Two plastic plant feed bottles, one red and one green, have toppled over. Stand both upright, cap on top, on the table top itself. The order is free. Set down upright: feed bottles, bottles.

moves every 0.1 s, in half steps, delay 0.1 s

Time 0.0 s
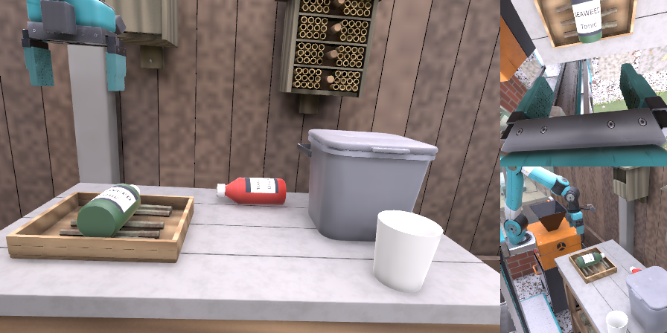C515 R437502359500600500600500505094e401409304

hold
R503514510494500500500
R506536527483500499500
R509558545473498500500
R512572555468498499500
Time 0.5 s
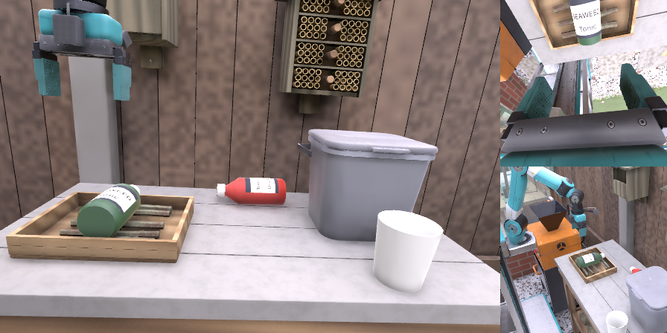C515 R439508364500599489600500506094e406413315

R514584561464500498500
R511584559463500496500
R507586558465500496500
R504586557468500497500
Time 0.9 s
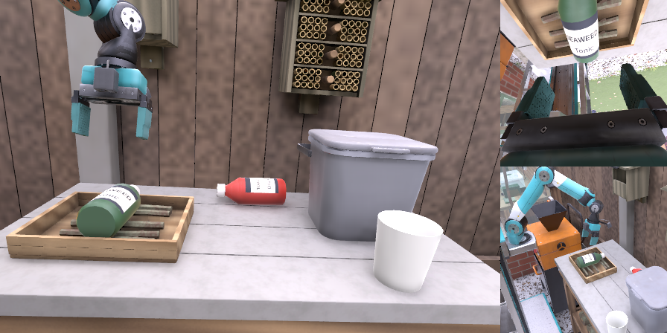C515 R441527377502593463600500506094e412432342

R501574548472502498500
R499562538479502498500
R499542523487502500500
hold
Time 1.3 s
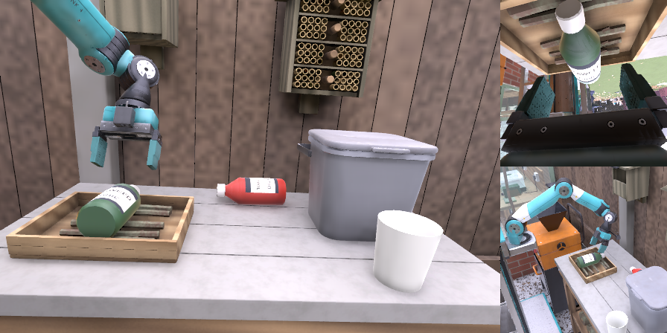C515 R441540385502585448600500504094e412452358

R500502500
hold
hold
R500514492498498499500
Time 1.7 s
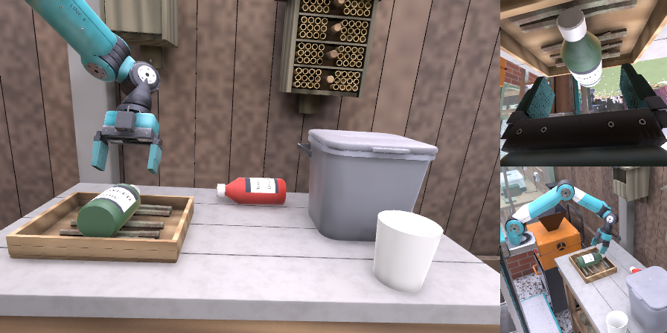C515 R441540385502585448600500504094e412452358

R500538477496496499500
R501556466
R503564460
R502556464499500498500
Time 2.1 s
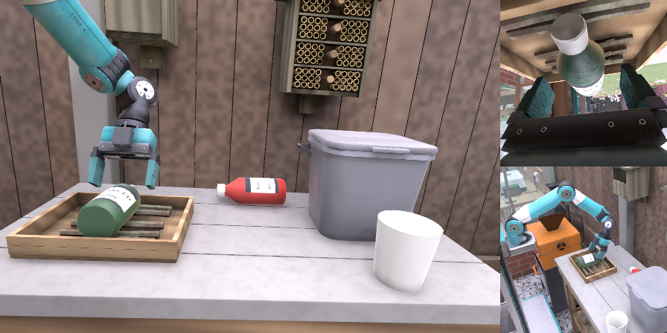C515 R441551379503584446600500506094e414455359

R500542473
R501526483
hold
hold
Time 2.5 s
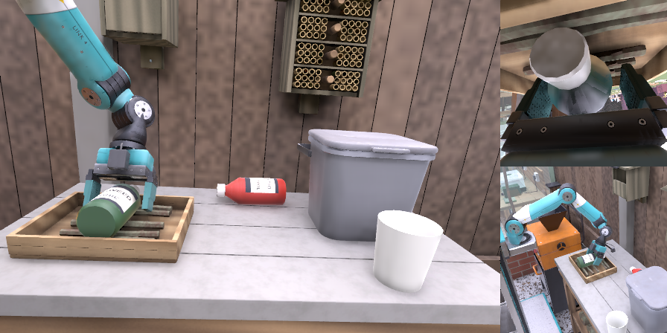C515 R442557375504584446600499506094e415457359

R500500500500500500463
hold
hold
hold
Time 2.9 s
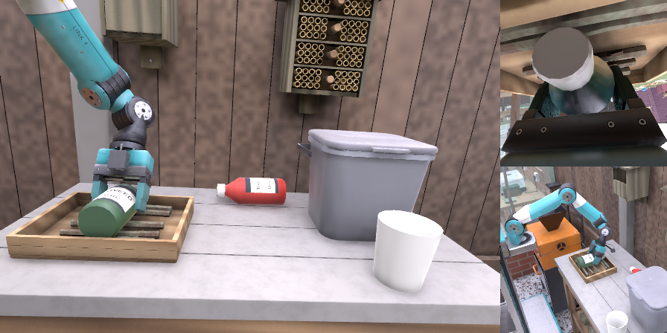C515 R442557375504584446600499506066e415457359

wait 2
R500480500
R502460499
R515452502508502498500
R531454507515504494500
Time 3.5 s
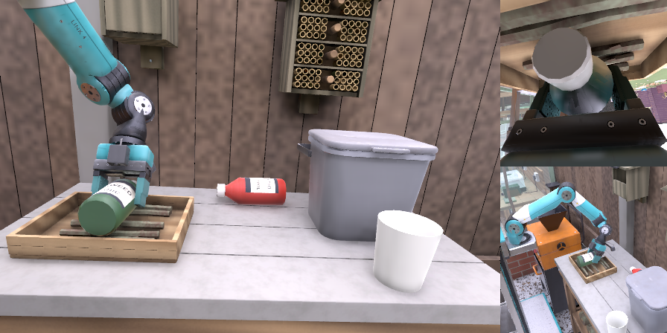C515 R442552375504584447600499506066e415452357

R545458510521506492500
R551462512524508491500
R560466512528510490500
R567466514531510487500
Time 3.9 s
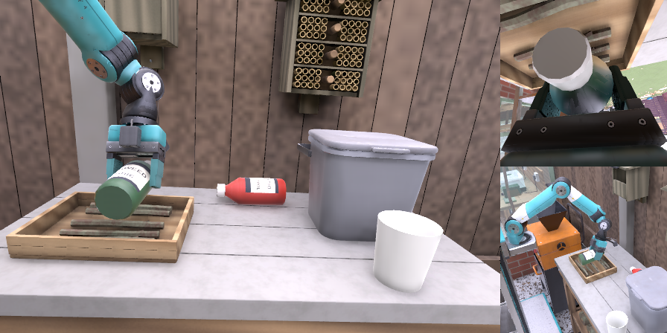C515 R452544377507592461600492500066e419443349

R569468513533510486500
R567468514533512486500
R569472513536512487500
R565476510534512488500
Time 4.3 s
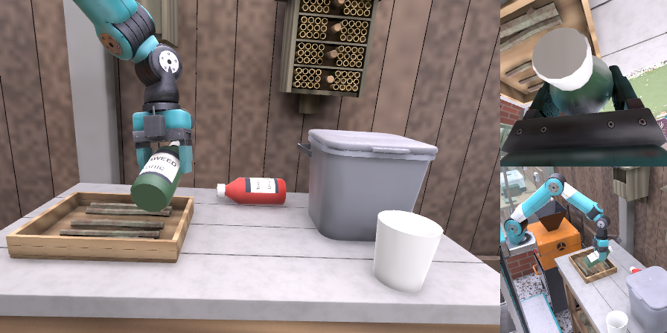C515 R467538380514598484598484488066e425437340

R565478508534512488500
R564482511534512488500
R560486507532512488500
R560488507534514488500
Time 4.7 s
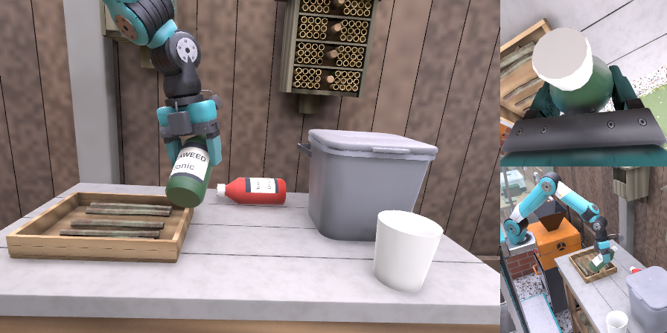C515 R481534382523597508595480475066e430434334

R558492506535514490500
R557496504536514489500
R555498503534512488500
R552500501532512488500
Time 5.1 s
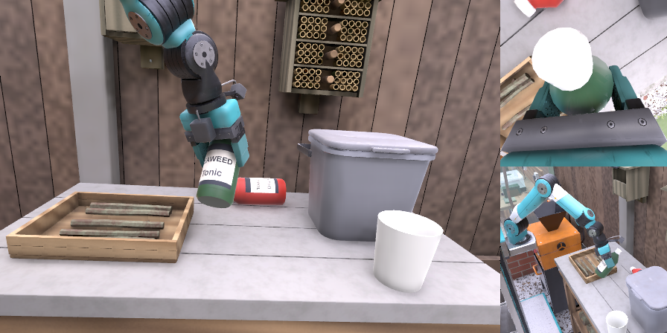C515 R494533383533590530590481460066e436435329

R552504499535514490500
R550506500535514490500
R546508499535512490500
R543510498535512490500
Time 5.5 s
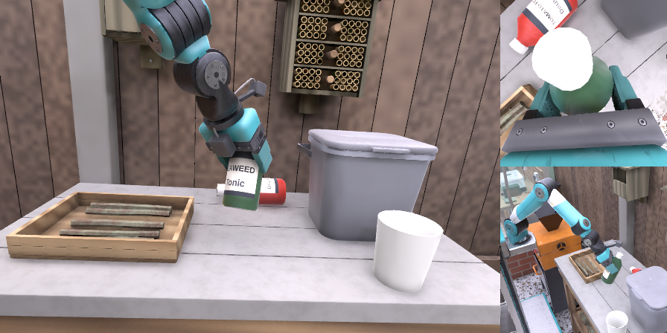C515 R505534384543577548584486447066e443439325

R539512497535514490500
R535516498535514490500
R530520497533512490500
R524522497529512493500
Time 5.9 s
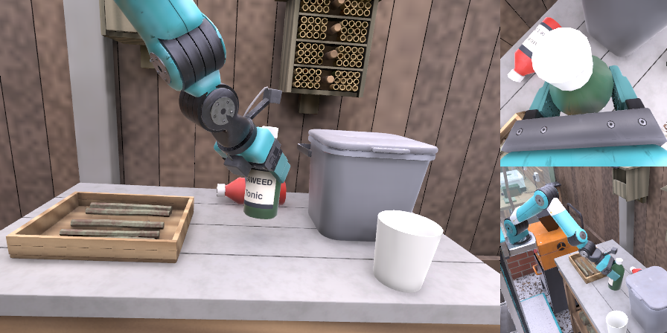C515 R513537383554559560577495437066e450446324

R514530498518508497500
R502534499506502498500
R498524501
hold
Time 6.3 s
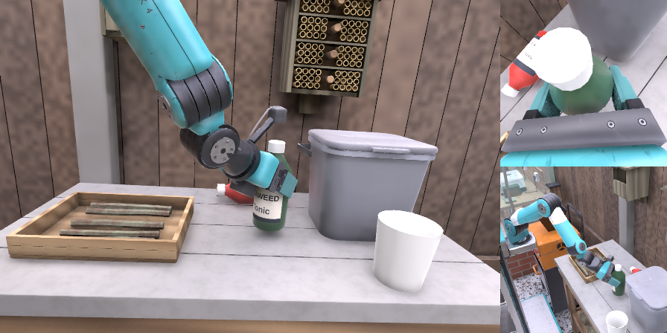C515 R516544383558551564574500433066e455453325

hold
R500498500
hold
R500504500
R500508500
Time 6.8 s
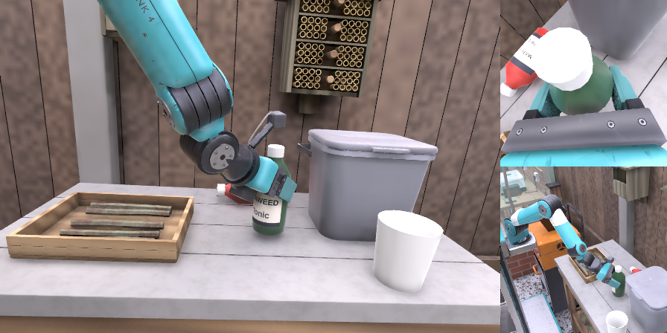C515 R516544383558551564574500433066e455453325

R500510500
R499510498
R499510498
R500508500
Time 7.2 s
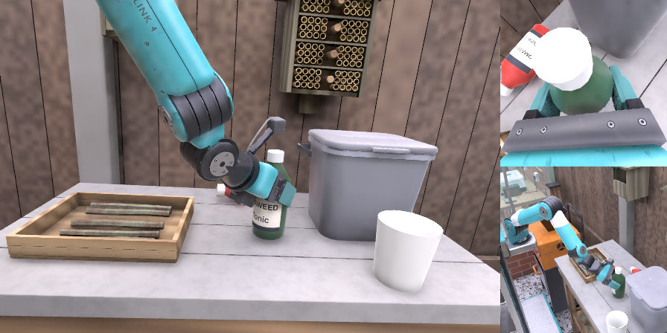C515 R516547383558551564574500433066e456455325

R498510501
R498512499
R500498500
R499498498
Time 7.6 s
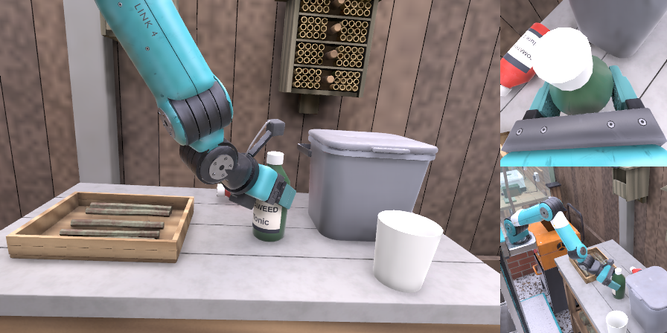C515 R516547383558551564574500433066e456456325

hold
hold
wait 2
R498500501500500500528
hold
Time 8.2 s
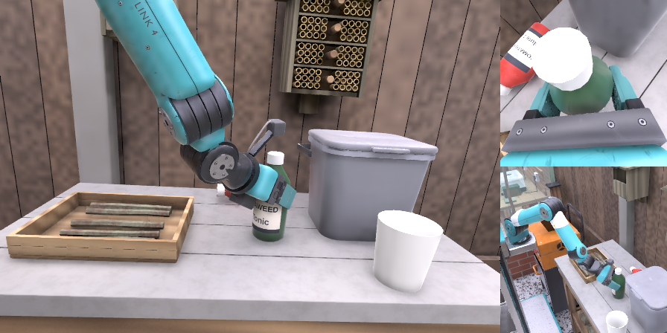C515 R516547383558551564574500433071e456455325

hold
hold
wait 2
R484486482
R468470463
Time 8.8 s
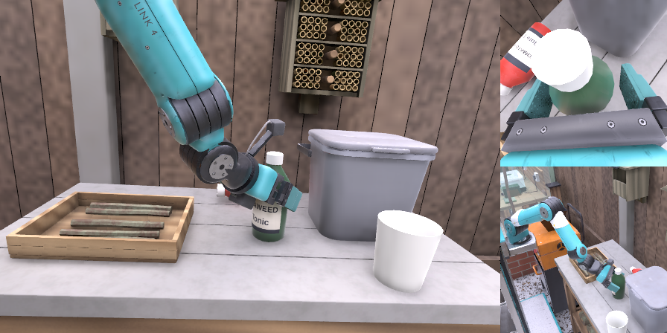C515 R514546382557551564574500433094e455454325

R456452450
R452448451
R453452474497506505500
R458466506495512512500
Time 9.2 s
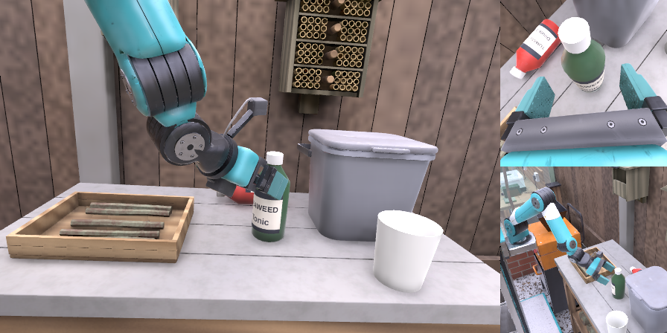C515 R505536373558552563573501432094e449441319

R458476535494516516500
R465486550492520517500
R465494565493522519500
R469502572495526518500
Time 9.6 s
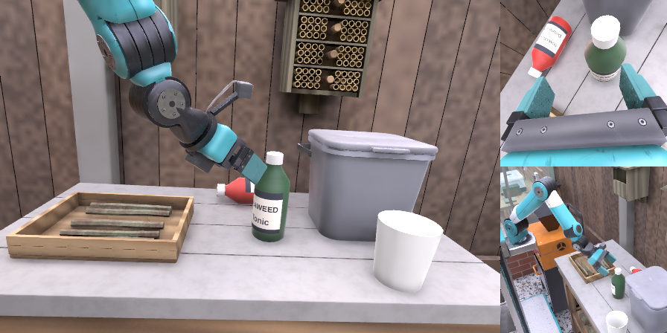C515 R497533383558562552563506422094e437436329

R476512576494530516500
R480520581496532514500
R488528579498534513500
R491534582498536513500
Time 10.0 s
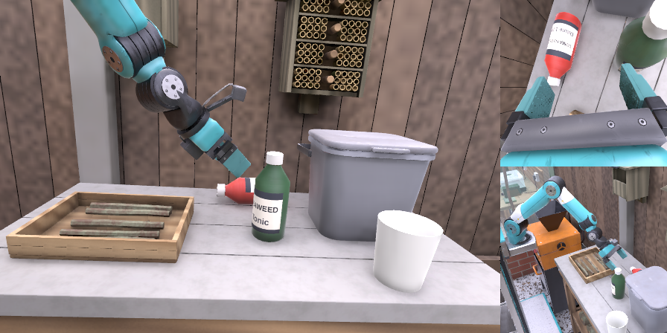C515 R493537399561570536542510410094e429443343

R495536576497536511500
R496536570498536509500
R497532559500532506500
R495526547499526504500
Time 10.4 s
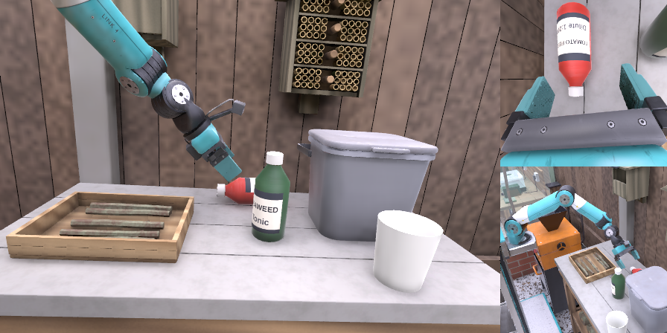C515 R492545415563575519516511402094e425460356

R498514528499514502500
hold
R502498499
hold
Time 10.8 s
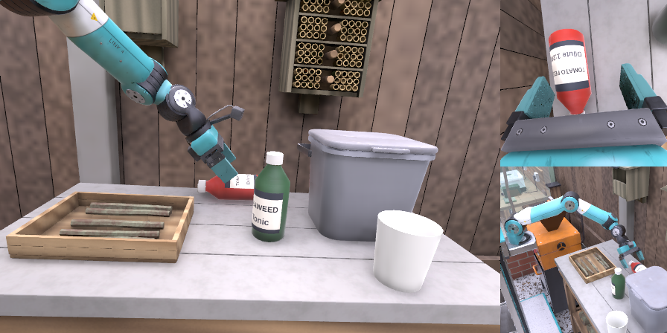C515 R491546418563576514510510401094e424466359

R501502502
R496514514502500499500
R493530527
R493546531
R492552529500502500500
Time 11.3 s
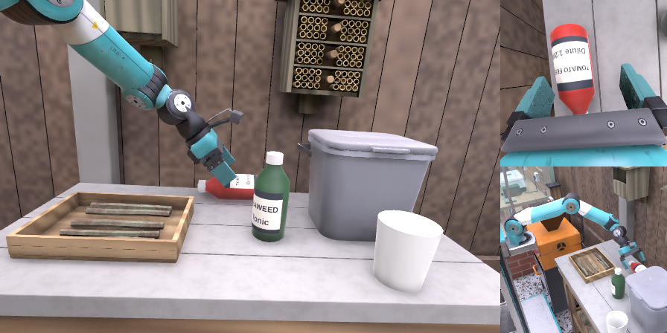C515 R491551422563576515510511401094e423473362

R493554525
R495548518
R498528507500500500500
R499510502
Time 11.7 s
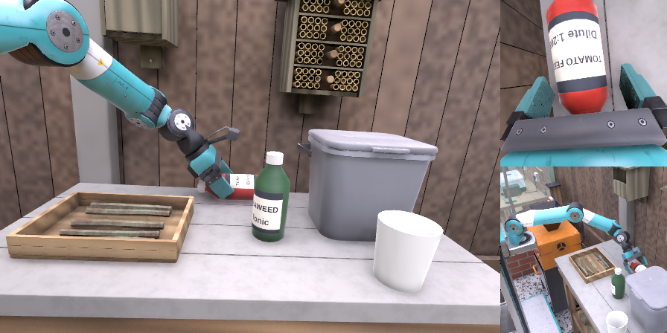C515 R489562426563576514509511401094e422485365

R500500500
R500500500500500500463
hold
hold
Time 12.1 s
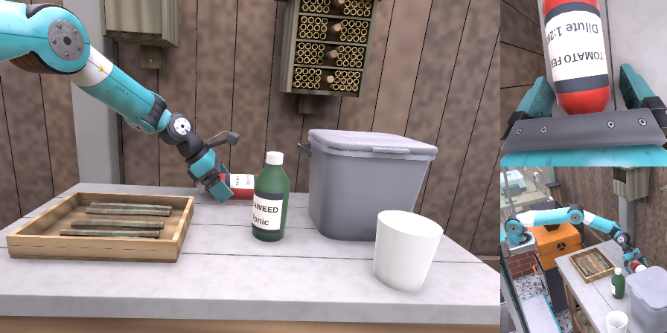C515 R489562427564576514509511401071e422485365

hold
hold
hold
R500480500
R500462500501500502500
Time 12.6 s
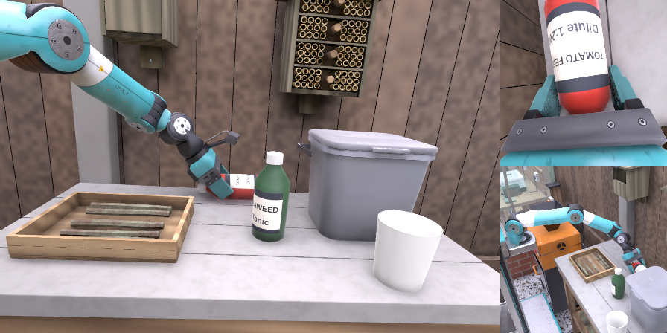C515 R489562426563576514509511401065e422484365

R500456500506504507500
R501466498512510513500
R502472499518514520500
R502476499520516525500
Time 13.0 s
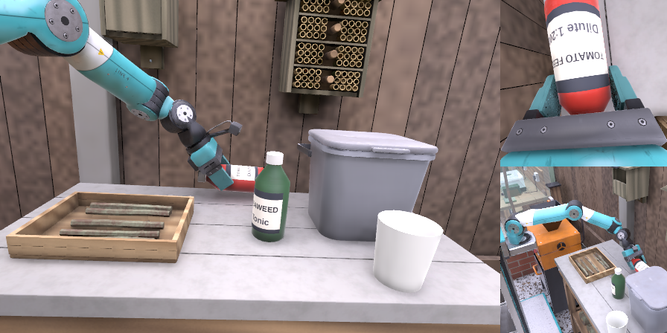C515 R489554426558580516503517402065e425476362

R499480498520518525500
R499482498520518525500
R500480500522518527500
R499482498521518527500
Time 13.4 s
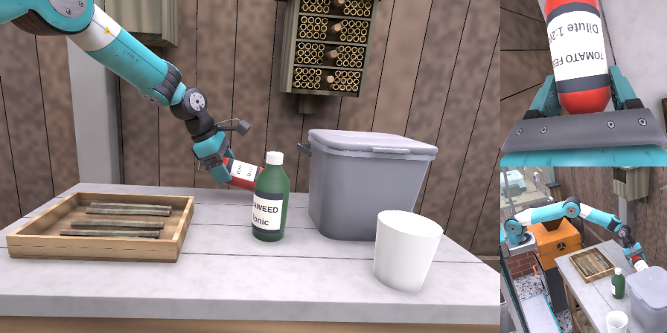C515 R489550426544587522485531406065e430470358

R498480499521518527500
R498480499520518525500
R499478498520518525500
R498480499519518528500
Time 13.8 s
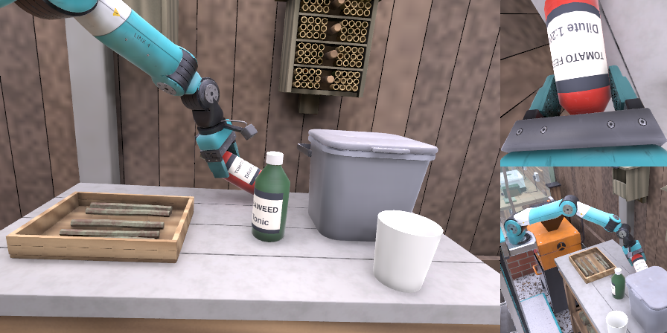C515 R489546426530591531466540415065e435465353

R498480499519518528500
R498480499519518528500
R497482497517516528500
R497484497517518530500
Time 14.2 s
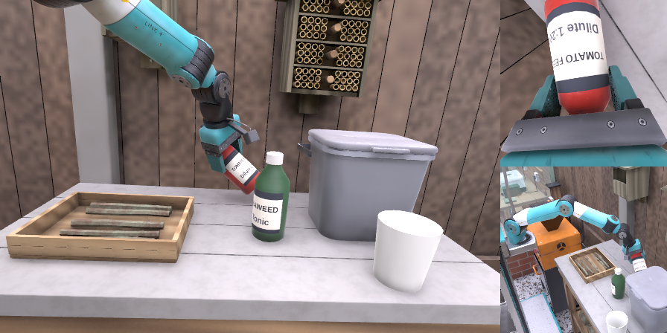C515 R488543426515591540446541427065e440464348

R497486497517518530500
R497488497517518528500
R498488494515516529500
R496488495515516531500
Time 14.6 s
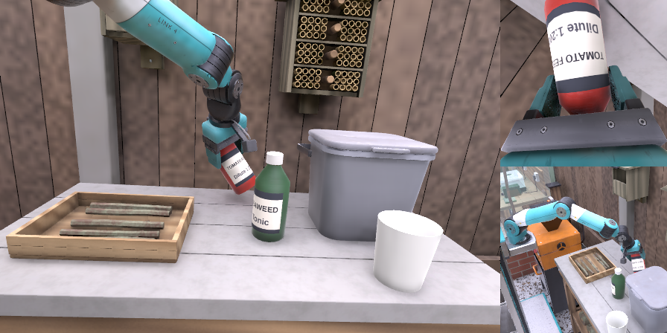C515 R488540425501587550428535440065e446465344

R498490494515516531500
R498490494515518531500
R498492494515518531500
R498492494515516529500
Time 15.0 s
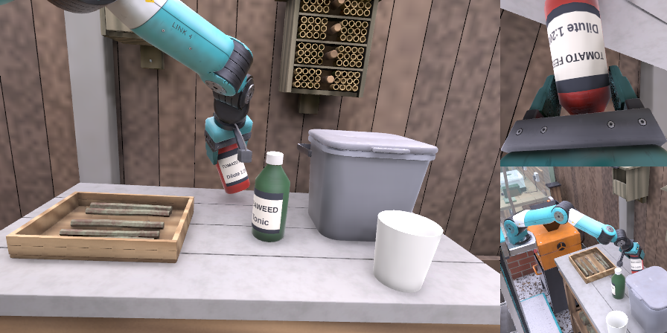C515 R487538424488579560414522454065e451468340

R498496494513516531500
R498500494513514530500
R500506494512512526500
R499512496511510522500
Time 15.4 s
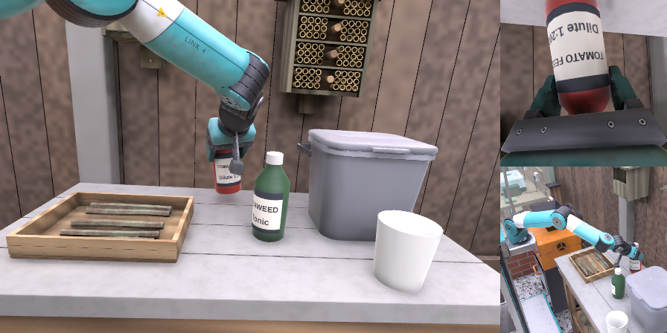C515 R487538423479569569406506465065e456473337

R499526498506506513500
R499532498501502504500
R500522500
hold
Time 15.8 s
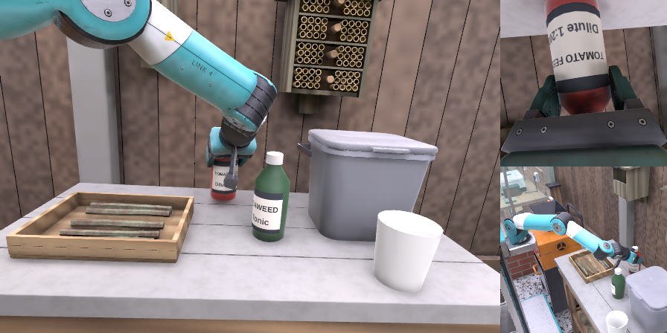C515 R487543422476565573405499469065e457478336

hold
hold
R499498498
R499502498
R500506500
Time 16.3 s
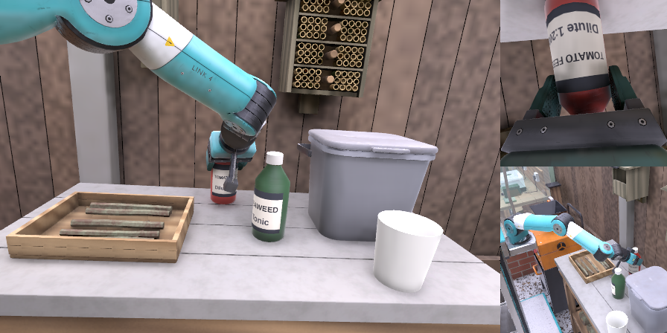C515 R487544422476565572405500469065e457478336

R500510500
R500510500
R500512500
R500498500
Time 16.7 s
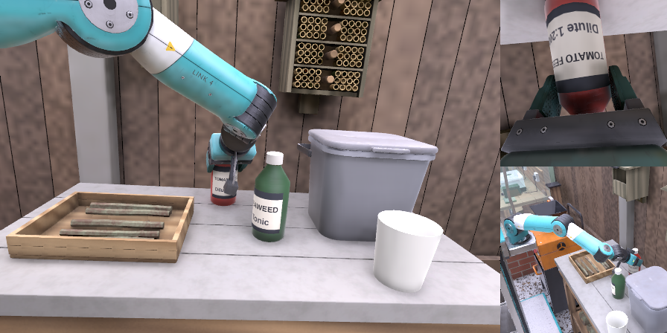C515 R487545422476564573405499469065e458480336

hold
hold
hold
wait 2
R500500500500500500529
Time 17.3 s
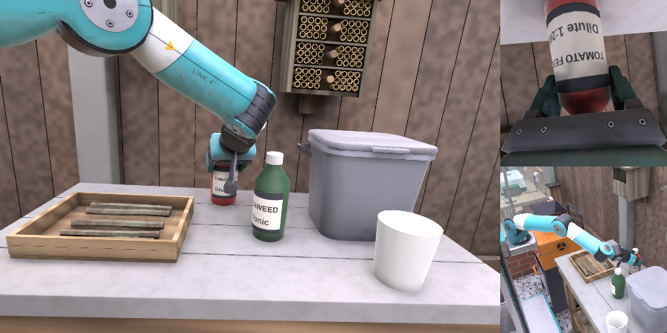C515 R487545422476565572405500469065e457479336

hold
hold
hold
hold
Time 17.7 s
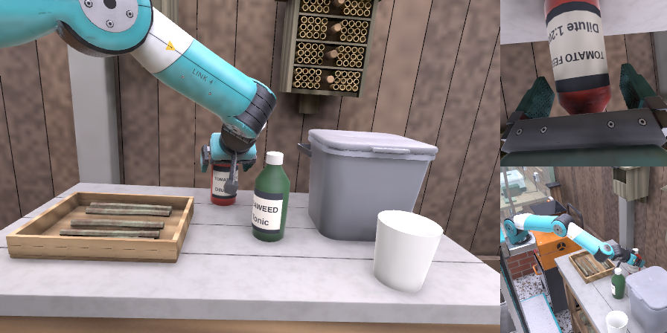C515 R487545422476565572405500469094e457479336

hold
R505482480
R513462459
R520442442
R519436442
R514430456
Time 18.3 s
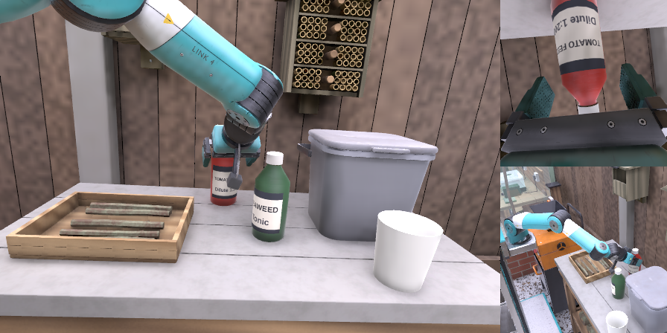C515 R490536413476565573405500469094e459467329

R506436479
R501446496
R499454502
R499476504
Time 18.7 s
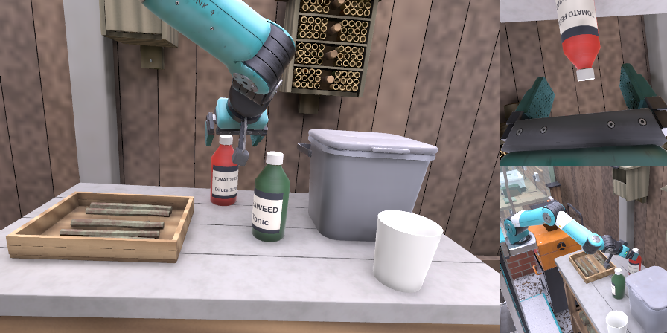C515 R491523409476565573405500469094e457460327

hold
hold
hold
hold
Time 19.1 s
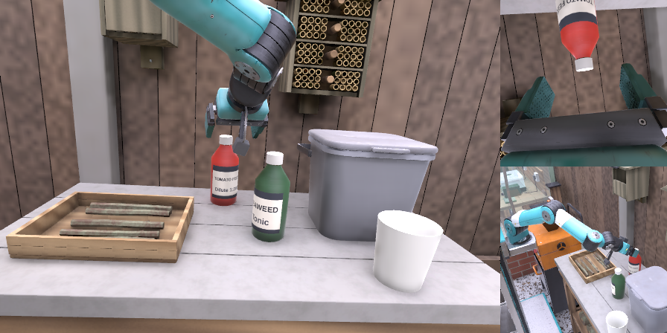C515 R491521409476565572405500469094e457460327

hold
hold
hold
hold
